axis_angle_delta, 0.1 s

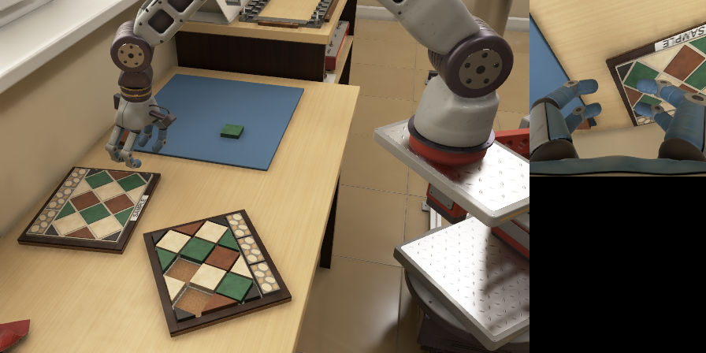R 902 -292 59, 8 -8 -99, 80 59 2, 48, tips 19 -32 130, 18 32 131, -18 32 131, -18 -32 130. Base. Camera 1085 645 670, -37 -72 -59, -89 46 0

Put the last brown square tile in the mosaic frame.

position: -0.1 -5.3 0.0; rotation: -0.69 -0.66 -0.30 1.7; gripper: 4.8; index: 0.0 0.0 -0.1; middle: 0.0 0.0 -0.1; ring: 0.0 0.0 0.0
base: 0.0 0.0 0.0
